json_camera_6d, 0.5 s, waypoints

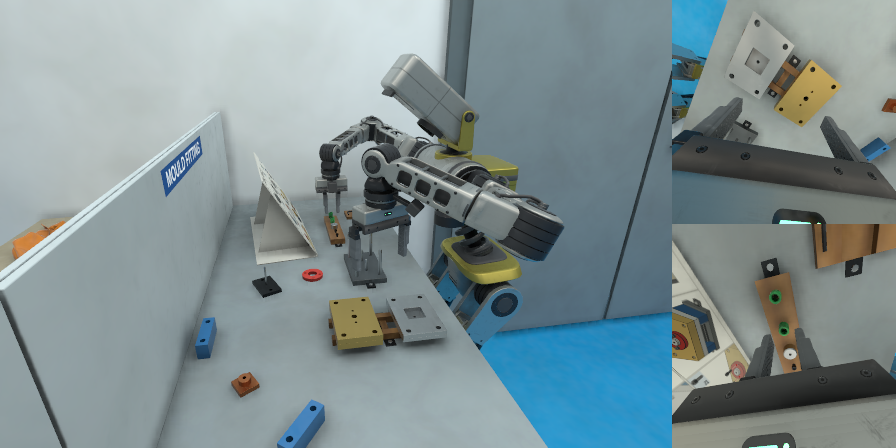R -14 -53 1429, 3 92 38, 99 -8 11, 31. L 95 71 836, 3 93 38, -86 22 -46, 110. Base. Camera 568, -3 -92 -38
{"right": {"position": [-0.014, -0.053, 1.429], "rotation": [-0.136, -0.374, 0.917, 0.990, -0.079, 0.115], "gripper": 0.031}, "left": {"position": [0.095, 0.071, 0.836], "rotation": [0.508, 0.310, -0.804, -0.861, 0.219, -0.459], "gripper": 0.110}, "base": [0.000, 0.000, 0.000]}

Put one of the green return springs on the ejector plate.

{"right": {"position": [-0.014, -0.053, 1.429], "rotation": [-0.136, -0.374, 0.918, 0.990, -0.079, 0.115], "gripper": 0.031}, "left": {"position": [0.070, 0.074, 0.854], "rotation": [0.507, 0.311, -0.804, -0.861, 0.218, -0.459], "gripper": 0.078}, "base": [0.000, 0.000, 0.000]}
